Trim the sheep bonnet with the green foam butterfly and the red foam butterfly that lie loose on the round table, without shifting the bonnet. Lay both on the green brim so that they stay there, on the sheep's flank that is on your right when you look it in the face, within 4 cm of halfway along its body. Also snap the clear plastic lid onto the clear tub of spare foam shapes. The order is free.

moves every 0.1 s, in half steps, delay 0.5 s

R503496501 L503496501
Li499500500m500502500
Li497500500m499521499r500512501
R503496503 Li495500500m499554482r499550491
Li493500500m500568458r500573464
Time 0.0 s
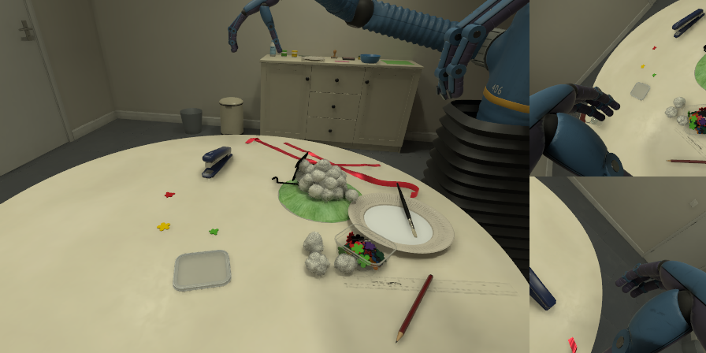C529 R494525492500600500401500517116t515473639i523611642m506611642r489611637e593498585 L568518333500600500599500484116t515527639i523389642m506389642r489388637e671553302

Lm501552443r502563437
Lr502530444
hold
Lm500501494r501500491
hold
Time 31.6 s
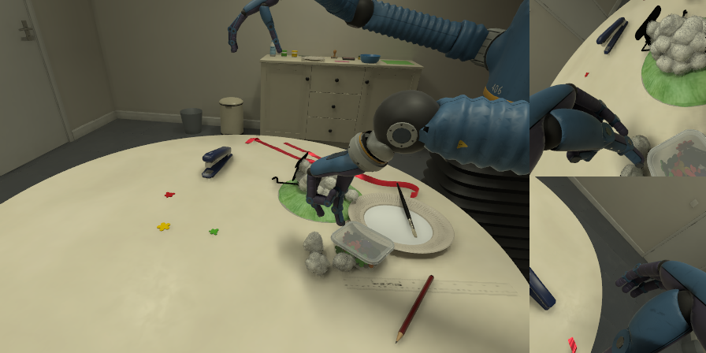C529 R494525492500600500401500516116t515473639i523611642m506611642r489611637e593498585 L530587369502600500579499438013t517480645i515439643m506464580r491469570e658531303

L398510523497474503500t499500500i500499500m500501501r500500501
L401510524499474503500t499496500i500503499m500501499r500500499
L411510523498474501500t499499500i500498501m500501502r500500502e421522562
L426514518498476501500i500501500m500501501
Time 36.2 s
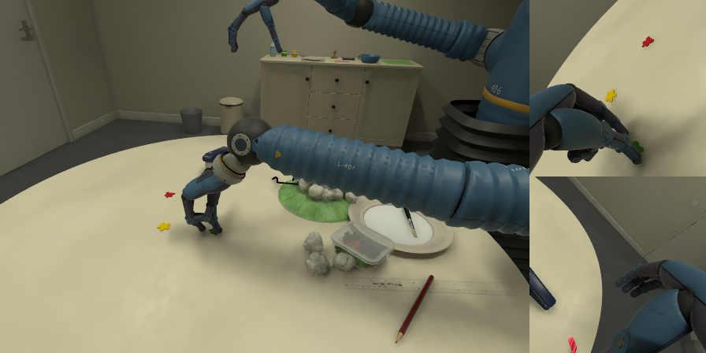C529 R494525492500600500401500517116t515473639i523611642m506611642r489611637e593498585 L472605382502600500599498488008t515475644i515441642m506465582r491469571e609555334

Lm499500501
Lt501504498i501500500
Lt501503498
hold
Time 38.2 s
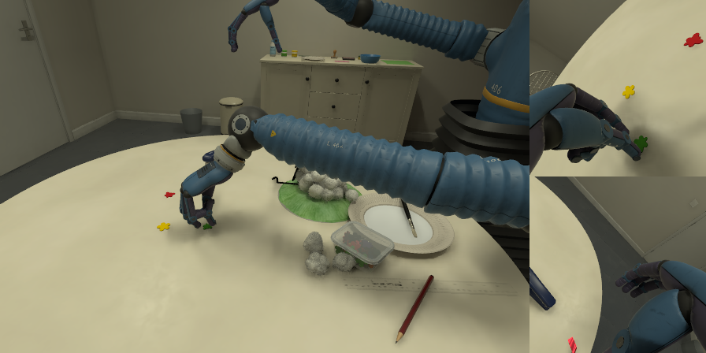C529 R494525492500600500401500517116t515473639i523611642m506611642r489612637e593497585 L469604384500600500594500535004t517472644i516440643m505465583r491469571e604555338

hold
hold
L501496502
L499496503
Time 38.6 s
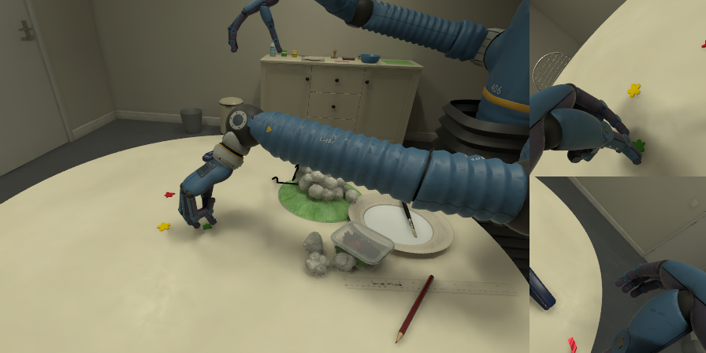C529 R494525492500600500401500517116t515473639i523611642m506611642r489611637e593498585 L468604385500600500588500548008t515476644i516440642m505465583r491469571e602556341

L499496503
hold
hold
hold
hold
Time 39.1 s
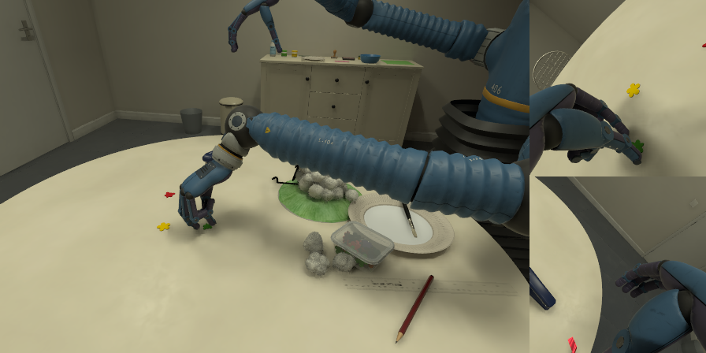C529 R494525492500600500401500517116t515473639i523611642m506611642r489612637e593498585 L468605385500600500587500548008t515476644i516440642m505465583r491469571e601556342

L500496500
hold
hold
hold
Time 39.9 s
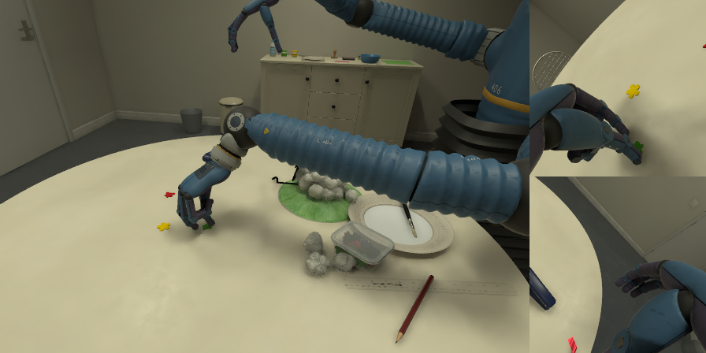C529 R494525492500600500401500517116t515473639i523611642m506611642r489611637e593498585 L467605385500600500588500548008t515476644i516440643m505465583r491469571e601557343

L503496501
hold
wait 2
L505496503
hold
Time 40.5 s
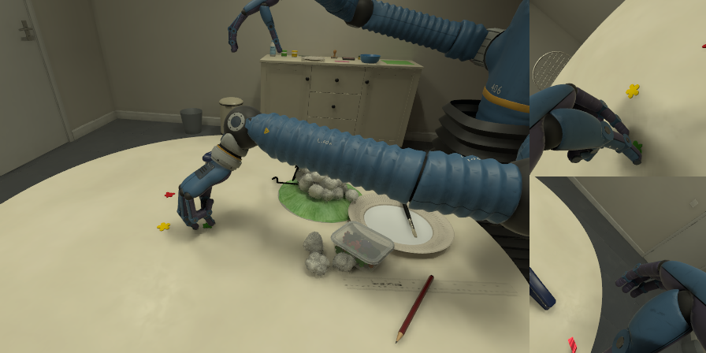C529 R494525492500600500401500517116t515473639i523611642m506611642r489611637e593498585 L467605385500600500588500548008t515476644i516440643m505465583r491469571e601557343

L503496501
hold
Lt499502500
hold
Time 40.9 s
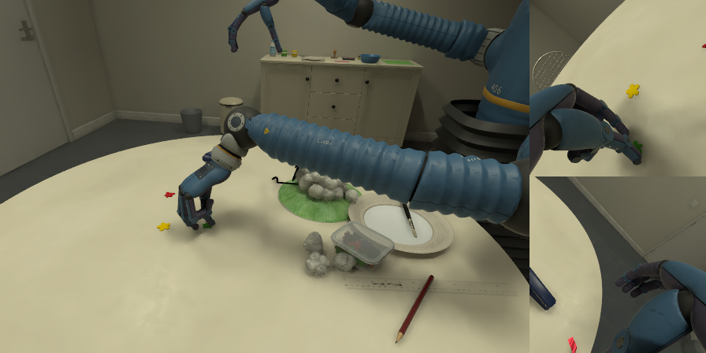C529 R494525492500600500401500517116t515473639i523611642m506611642r489611637e593498585 L467605385500600500588500548008t515476644i516440642m505465583r491469571e601557343

hold
L503496503
hold
hold
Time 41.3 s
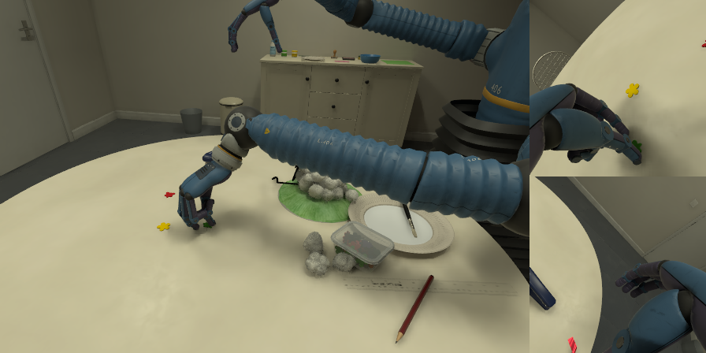C529 R494525492500600500401500517116t515473639i523611642m506611642r489611637e593498585 L468605385500600500588500548008t515476644i516440642m505465583r491469571e601557342

Lt500499500
hold
Lt500498500i500502500
Lt501500500i500505500
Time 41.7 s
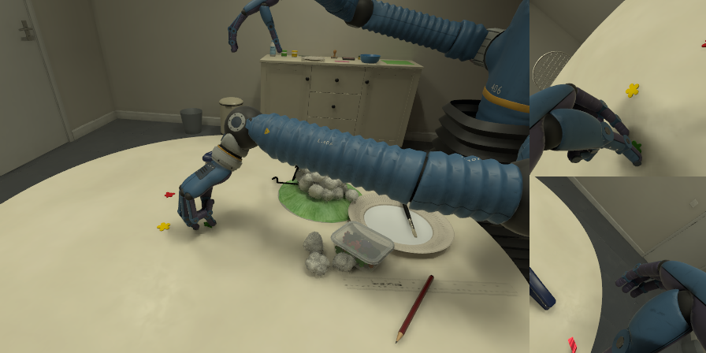C529 R494525492500600500401500517116t515473639i523611642m506611642r489611637e593498585 L468605385500600500588500548010t515477644i516440642m505465583r491469571e601557342

Lt500501500
Lt500501500i500506499
Li500506499
hold
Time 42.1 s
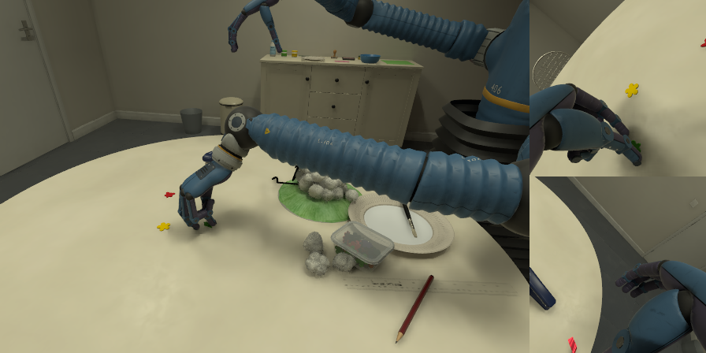C529 R494525492500600500401500517116t515473639i523611642m506611642r489611637e593498585 L468605385500600500588500548009t515477644i516440642m505465583r491469571e601557342

Li500504500
Li500503500
Li500503500
Li500504500
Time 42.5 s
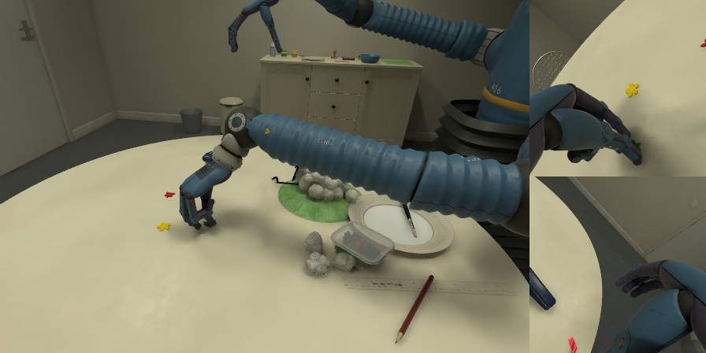C529 R494525492500600500401500517116t515473639i523611642m506611642r489611637e593498585 L468605385500600500588500548007t515476644i517445643m505465583r491469571e601557342

Li499504500m500500499
Lt500499500i499500500
Lt500493500i500503498m501500497r500499498
Lt500489500i501507496m501500497r500500496
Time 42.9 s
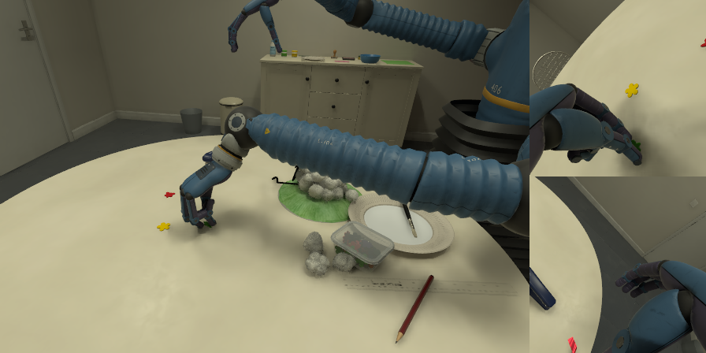C529 R494525492500600500401500517116t515473639i523611642m506611642r489611637e593498585 L468605385500600500588500548004t515476644i517450642m505465583r491469571e601557342

Lt500488500i501508496m501500497r500500496
Lm501500497r500500496
L503496501t500491500i501508497m500500496r500499496
Li500508497m501500496
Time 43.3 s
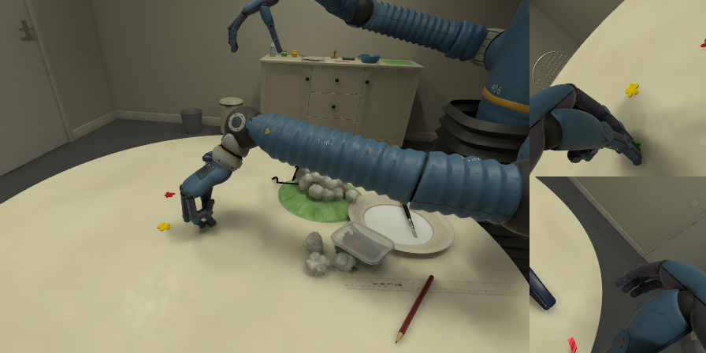C529 R494525492500600500401500517116t515473639i523611642m506611642r489612637e593498585 L468605385500600500588500548002t515476644i516454642m505465583r491469571e601557342

Lm501500496r500499497
Lm501500496r500499497
hold
Lt499491499i501509496r500499497
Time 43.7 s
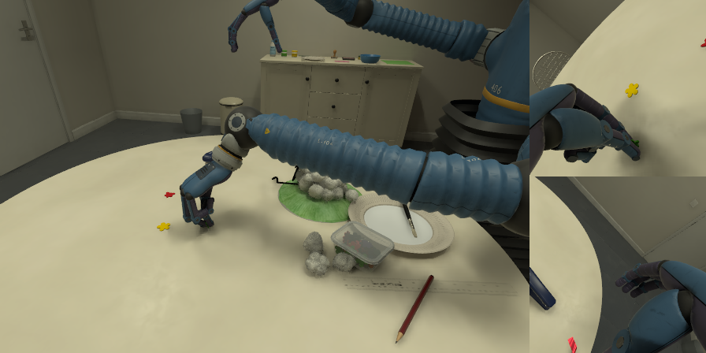C529 R494525492500600500401500517116t515473639i523611642m506611642r489611637e593498585 L468605385500600500588500548000t516471645i517456641m506465581r491469566e601557342

hold
Lm500500496r500499498
Lr500498498
hold
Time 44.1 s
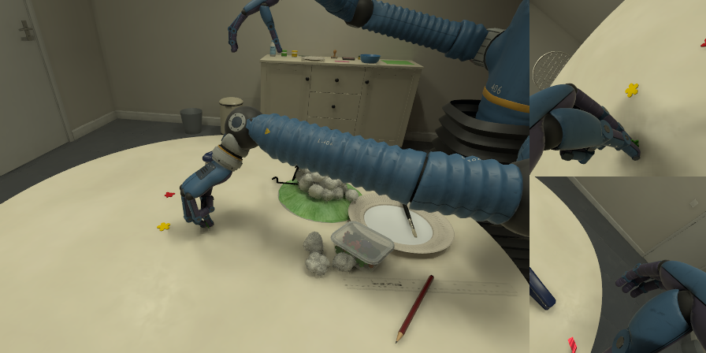C529 R494525492500600500401500517116t515473639i523611642m506611642r489611637e593498585 L468605385500600500588500548000t516471645i515456641m506465579r491467562e601557342

hold
L503486501
L503474501
L503458501
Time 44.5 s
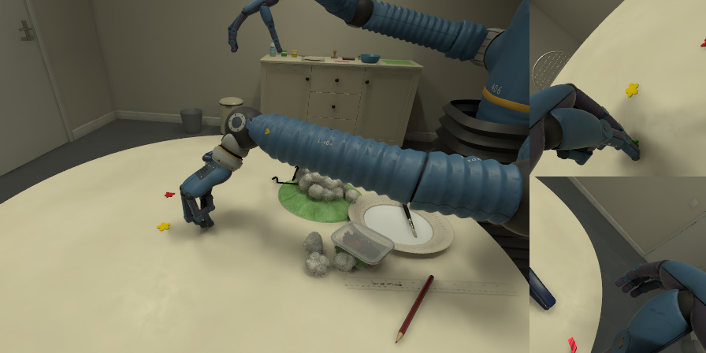C529 R494525492500600500401500517116t515473639i523611642m506611642r489611637e593498585 L468605385500600500588500548000t516471644i515456641m506465578r491466559e601557342

L504446501e492482502
L516438503500504500500e501478491
L533436506500512500500
L555454507503524501500
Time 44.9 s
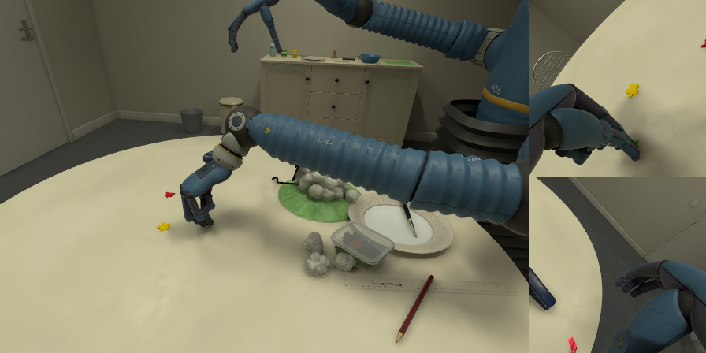C529 R494525492500600500401500517116t515473639i523611642m506611642r489611637e593498585 L468604385500600500588500548000t515471644i515456641m506465578r491464558e601557342

L572472508504532501500
L583488509506534498500
L585492510506536498500
L583490510506536500500e565484447
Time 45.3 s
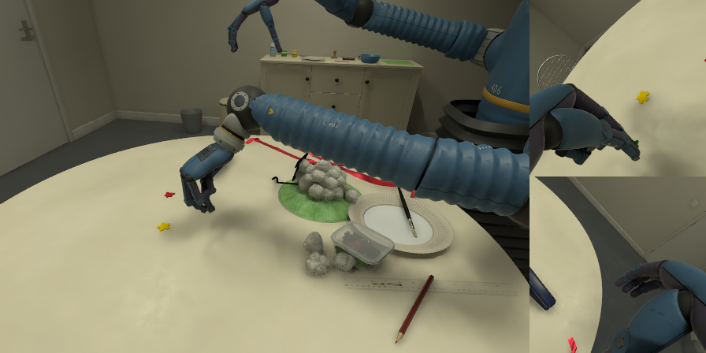C529 R494525492500600500401500517116t515473639i523611642m506611642r489611637e593498585 L470594386500600500589500546000t515471644i515456641m506465578r491464558e601553341

L586490512506536500500
L586488512506536498500
L585490510506538498500
L583492510506538498500t498491500m500500496
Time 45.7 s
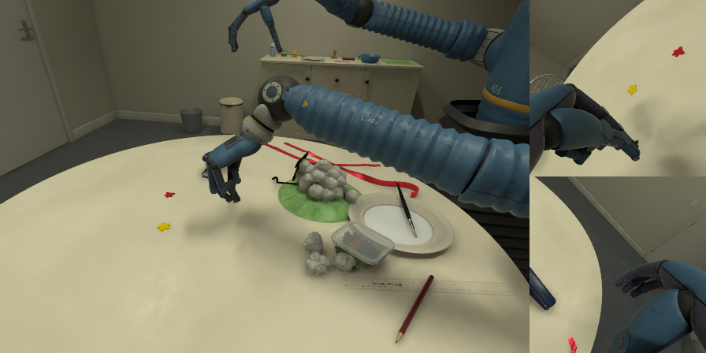C529 R494525492500600500401500517116t515473639i523611642m506611642r489611637e593498585 L485589387500600502597500525000t515471644i515456641m506465578r491464558e612550330

L583492510506536500500
L580492514506536500500
L576494513506534498500
L562502515504530499500
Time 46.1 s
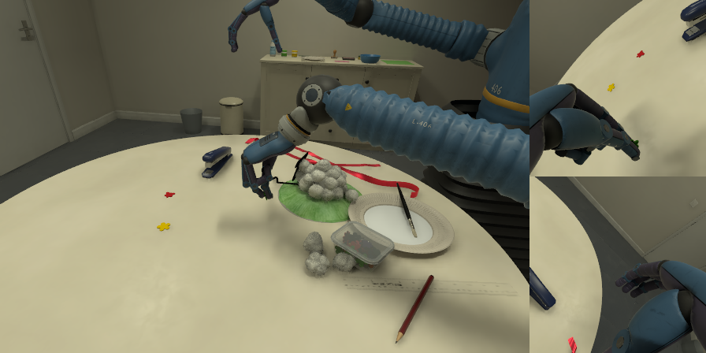C529 R494525492500600500401500517116t515473639i523611642m506611642r489611637e593498585 L503588390501600505600499499000t515471644i515456641m506465578r491464558e627546318

L545508517504524499500
L534512520504514499500
L530514522
L527516525
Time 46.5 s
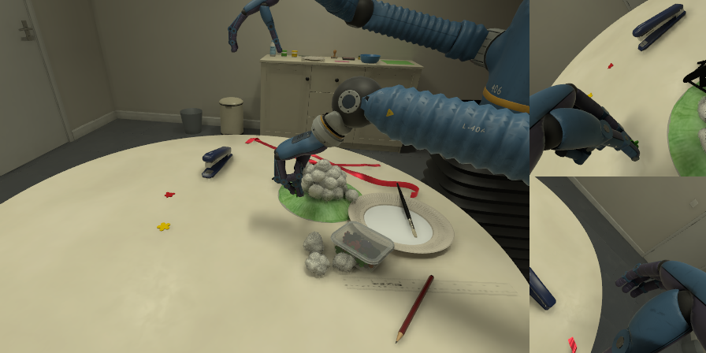C529 R494525492500600500401500517116t515473639i523611642m506611642r489611637e593498585 L522587392502600508595500469000t515471644i515456641m506465578r491464558e643540309

L523518526
L519520525
L513518521
L507510515
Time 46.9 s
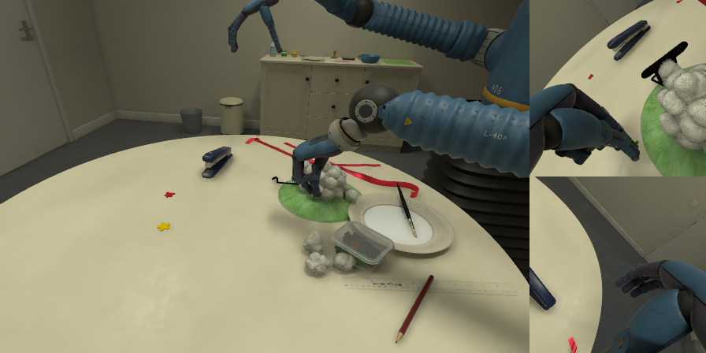C529 R494525492500600500401500517116t515473639i523611642m506611642r489611637e593498585 L529589396503599510591501459000t515471644i515456641m506465578r491464558e647538307

L504500507
hold
hold
L503502503
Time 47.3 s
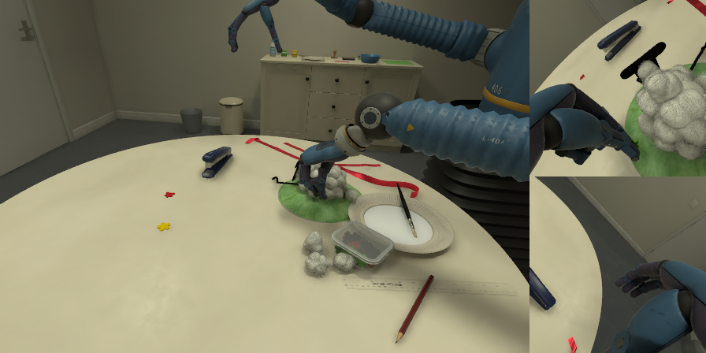C529 R494525492500600500401500517116t515473639i523611642m506611642r489611637e593498585 L533594400504599510591501459000t515471644i515456641m506465578r491464558e648539307

L504508505
L504512505499502498500
L504510505
L504506505
